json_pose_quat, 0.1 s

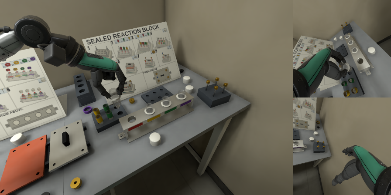R 530 -169 306, 0 1 -100, 100 9 0, 96, tips 15 -12 123, 21 106 124, 4 106 125, -13 107 122, -28 104 102. L 427 281 157, 0 0 -100, -83 56 0, 20, tips 15 -28 124, 24 -63 126, 6 -64 125, -11 -43 56, -22 -42 51. Base. Head 24 27. Camera 187 37 389, 68 36 -64, 40 -91 -10
{"right": {"position": [0.530, -0.169, 0.306], "rotation": [0.000, -0.676, -0.737, -0.003], "gripper": 0.096, "thumb": [0.015, -0.012, 0.123], "index": [0.021, 0.106, 0.124], "middle": [0.004, 0.106, 0.125], "ring": [-0.013, 0.107, 0.122], "little": [-0.028, 0.104, 0.102]}, "left": {"position": [0.427, 0.281, 0.157], "rotation": [0.001, -0.469, 0.883, 0.000], "gripper": 0.020, "thumb": [0.015, -0.028, 0.124], "index": [0.024, -0.063, 0.126], "middle": [0.006, -0.064, 0.125], "ring": [-0.011, -0.043, 0.056], "little": [-0.022, -0.042, 0.051]}, "base": [0.000, 0.000, 0.000], "head": [0.420, 0.479]}

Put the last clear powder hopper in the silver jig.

{"left": {"position": [0.417, 0.241, 0.151], "rotation": [0.001, -0.434, 0.901, 0.000], "gripper": 0.005, "thumb": [0.016, -0.043, 0.120], "index": [0.023, -0.055, 0.123], "middle": [0.006, -0.059, 0.122], "ring": [-0.011, -0.044, 0.055], "little": [-0.021, -0.042, 0.051]}}
